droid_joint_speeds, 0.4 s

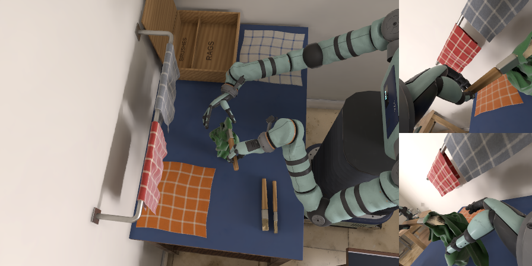R joints 53 13 -18 55 117 -56 20, 620 29 149, -26 95 -18, 96 26 0, 81, tips 12 -10 103, 18 89 104, 3 89 105. L joints 44 23 -27 117 29 -130 95, 556 176 212, 39 23 -89, -84 -32 -45, 8, tips 13 -28 105, 18 -47 105, 4 -50 105. Torso joints 236. Base. Camera 519 560 1364, 13 -37 -92, -99 -12 -9

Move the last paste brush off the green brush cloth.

[0.00, -0.10, -0.07, 0.05, -0.14, 0.15, 0.04, 0.00, 0.000, 0.000, 0.000, 0.000, 0.000, 0.000, 0.000, 0.000, 0.000, 0.00, 0.00, 0.00, 0.00, 0.00, 0.00, 0.00, 1.00, -0.003, 0.000, 0.000, 0.000, 0.000, 0.000, 0.000, 0.000, 0.000, 0.000, 0.000, 0.000, 0.000]
